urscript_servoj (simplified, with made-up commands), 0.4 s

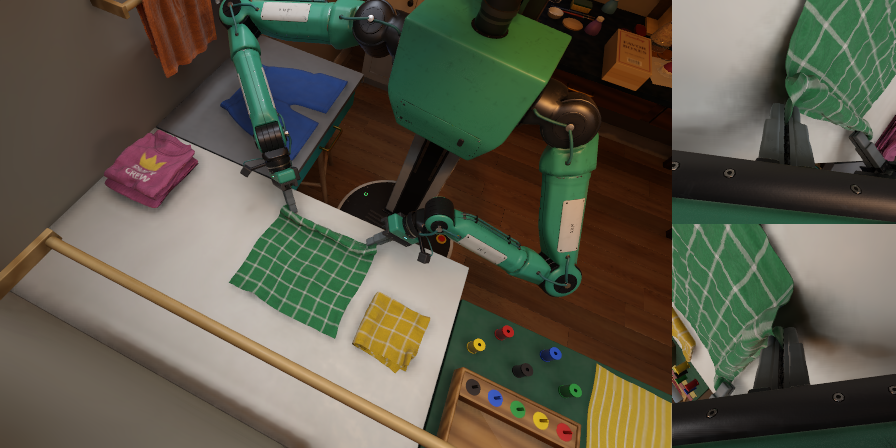R joints 46 75 -76 126 -108 32 77, 454 -235 805, 32 59 -74, -36 -65 -67, 2. L joints 24 34 -60 133 26 -70 110, 408 9 806, 39 -55 -74, 44 -60 67, 2. Torso joints 598. Base. Camera 866 102 1664, -45 -21 -87, -56 83 9
right: servoj([0.7967, 1.3029, -1.3291, 2.2002, -1.8831, 0.5612, 1.3412])
right: rq_move(251)
left: servoj([0.4144, 0.5980, -1.0411, 2.3185, 0.4584, -1.2154, 1.9236])
left: rq_move(251)
set_torso([0.598])
set_base([0.000, 0.000, 0.0000])

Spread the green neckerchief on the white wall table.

right: servoj([0.7878, 1.3130, -1.3287, 2.2264, -1.9368, 0.5818, 1.3850])
right: rq_move(246)
left: servoj([0.4163, 0.5865, -1.0486, 2.3329, 0.4591, -1.2622, 1.9353])
left: rq_move(246)
set_base([0.000, 0.000, 0.0001])
